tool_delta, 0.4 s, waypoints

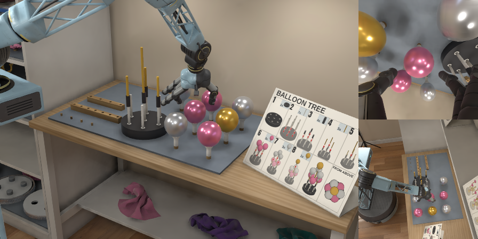R 65 747 1753, 2 91 42, -100 0 4, 105, tips 0 -65 176, 30 125 157, 0 63 178, -30 123 159. Camera 910, 0 43 90, 100 0 0

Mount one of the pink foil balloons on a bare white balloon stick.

R502500505500500500499t500501500i500500500m500499500r500502498
